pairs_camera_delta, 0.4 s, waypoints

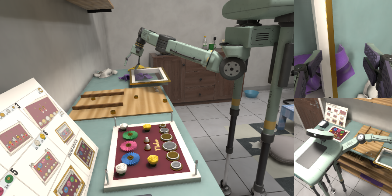R -119 -238 1399, -40 87 29, -91 -35 -21, 72. Base. Camera 383, -5 -94 -35

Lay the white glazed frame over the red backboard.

position x=+1 y=-1 z=-1 rotation rx=+0.0 ry=-0.1 rz=+0.1 | base forward=-104 left=-4 turn_left=+0.0
